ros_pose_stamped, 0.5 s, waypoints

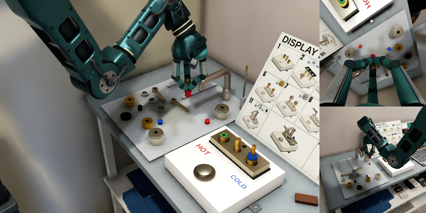R 475 -20 149, 0 1 -100, -36 93 1, 3, tips 0 -8 151, 8 5 152, -10 6 152. Base. Camera -131 -602 693, 52 61 -59, 74 -67 -4
pose: {position: {x: 0.4748, y: -0.0199, z: 0.1493}, orientation: {x: -0.182, y: 0.983, z: 0.004, w: 0.001}}
gripper: {position: 0.0027}
thumb: {thumb_x: 0.0000, thumb_y: -0.0081, thumb_z: 0.1514}
index: {index_x: 0.0080, index_y: 0.0046, index_z: 0.1516}
middle: {middle_x: -0.0101, middle_y: 0.0058, middle_z: 0.1516}
base: {forward: 0.0000, left: 0.0000, turn_left: 0.000}

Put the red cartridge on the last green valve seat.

pose: {position: {x: 0.4558, y: -0.1393, z: 0.1486}, orientation: {x: -0.181, y: 0.983, z: 0.002, w: 0.001}}
gripper: {position: 0.0034}
thumb: {thumb_x: 0.0000, thumb_y: 0.0061, thumb_z: 0.1432}
index: {index_x: -0.0111, index_y: -0.0044, index_z: 0.1386}
middle: {middle_x: 0.0100, middle_y: -0.0062, middle_z: 0.1375}
base: {forward: -0.0001, left: 0.0000, turn_left: 0.000}
